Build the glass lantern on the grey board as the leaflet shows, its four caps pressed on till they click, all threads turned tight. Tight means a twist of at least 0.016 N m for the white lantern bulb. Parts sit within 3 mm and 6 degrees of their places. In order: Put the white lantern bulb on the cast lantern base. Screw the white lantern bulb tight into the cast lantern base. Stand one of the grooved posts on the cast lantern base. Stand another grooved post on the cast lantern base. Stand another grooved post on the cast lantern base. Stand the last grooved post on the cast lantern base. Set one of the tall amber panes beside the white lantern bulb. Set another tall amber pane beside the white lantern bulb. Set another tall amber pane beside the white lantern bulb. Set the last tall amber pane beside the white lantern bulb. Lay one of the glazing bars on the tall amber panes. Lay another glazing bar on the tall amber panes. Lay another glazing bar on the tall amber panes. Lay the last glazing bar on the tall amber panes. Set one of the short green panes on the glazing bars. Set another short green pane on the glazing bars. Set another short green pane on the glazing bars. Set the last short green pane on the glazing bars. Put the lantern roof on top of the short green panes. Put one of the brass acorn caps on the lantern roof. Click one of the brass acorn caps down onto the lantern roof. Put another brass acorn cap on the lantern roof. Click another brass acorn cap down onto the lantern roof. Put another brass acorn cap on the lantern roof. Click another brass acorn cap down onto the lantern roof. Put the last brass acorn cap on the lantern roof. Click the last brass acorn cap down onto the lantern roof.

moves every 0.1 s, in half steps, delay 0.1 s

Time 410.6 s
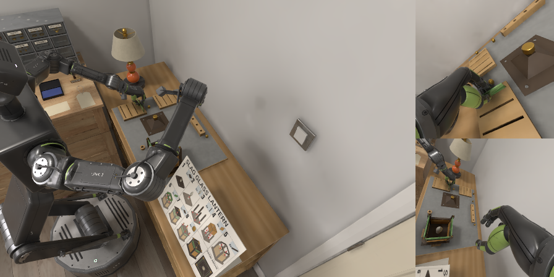C552 R494674420500600501501499600041t515519624i524575626m506575625r490541566l478539559e467650330 L420768521507600503413507451001t515462624i524447626m506446626r490460566l479461559e322696511

Lt501490496i498505497m500503497r500500498l500500498
Lt502484493i497508496m499506496r500500497l501500497
Lt502483493
Li498509496m499507497r500500497l501499497
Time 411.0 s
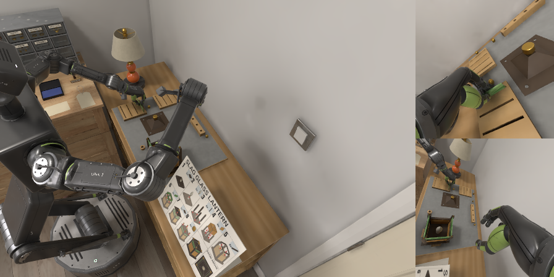C552 R494674420500600501501499600041t515519624i524575626m506575625r490541566l478539559e467650330 L420768521506600503413507451000t515461624i523448626m506447625r490460564l479461557e322697511

Lr500500497
Ll500500498
Lr500500497l500500498
hold
Lr500499497l500499498
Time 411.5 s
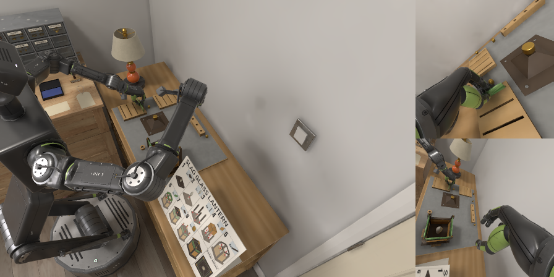C552 R494674420500600501501499600041t515519624i524575626m506575625r490541566l478539559e467650330 L420768521507600503413507451000t515460623i524448626m505447625r490460560l479460554e322697511

hold
Ll501501501
Lr500500499l501501501
Ll501501501
Ll501501501
hold
Ll501501501
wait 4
L498492499
L498486499
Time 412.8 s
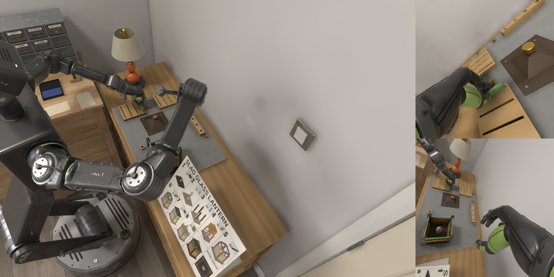C552 R494674420500600501501499600041t515519624i524575626m506575625r490541566l478539559e467650330 L420768521506600503413507451000t515460623i524448626m505447625r490459558l479462554e322697511

L498482499
L498474499
L500450497500502500500
L501428491500504500500e494462508
